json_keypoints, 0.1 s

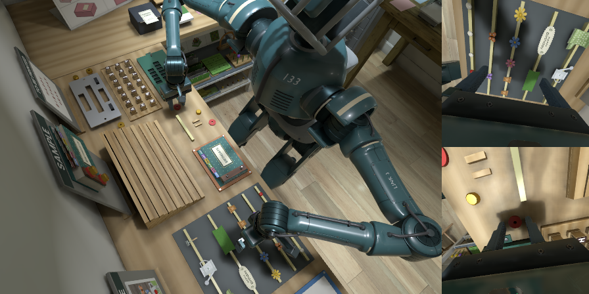R 302 -273 21, 1 0 -100, 100 -1 1, 42. L 369 321 112, 0 0 -100, 100 -2 0, 110. Base. Camera 609 367 936, -33 -37 -87, -83 55 9
{"right": {"points": [300.8, -273.1, 140.8, 270.9, -272.8, 20.5, 332.9, -273.3, 21.1]}, "left": {"points": [369.1, 321.5, 231.5, 434.4, 320.5, 111.7, 304.4, 322.5, 111.3]}, "base": [0.0, 0.0, 0.000]}

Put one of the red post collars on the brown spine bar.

{"right": {"points": [299.6, -273.2, 132.8, 269.9, -272.7, 12.5, 331.9, -273.2, 13.2]}, "left": {"points": [368.9, 321.6, 231.5, 434.3, 320.6, 111.7, 304.3, 322.5, 111.3]}, "base": [0.0, 0.2, 0.000]}
